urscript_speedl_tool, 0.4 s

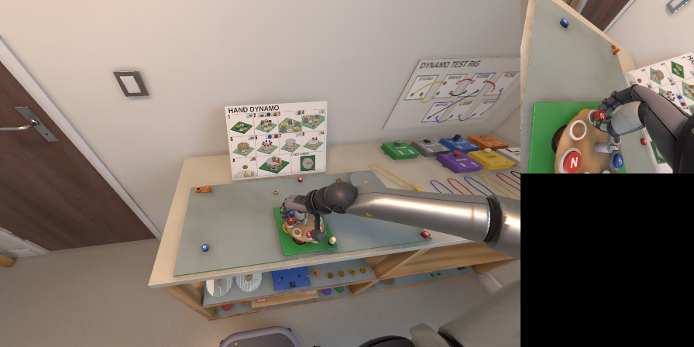R 95 475 292, 0 100 0, -76 0 65, 14, tips 13 25 104, 20 51 105, 5 52 106, -8 35 49. Base. Camera 544, 0 69 72, 100 0 0

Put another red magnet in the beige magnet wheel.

speedl(in_tool([0.003, 0.001, 0.012, -0.05, -0.13, 0.00]), a=5)
rq_move(255)
set_thumb([0.000, 0.000, 0.000])
set_index([0.000, 0.000, 0.000])
set_middle([0.000, 0.000, 0.000])
set_ring([0.000, 0.000, 0.000])
set_base([0.000, 0.000, 0.000])
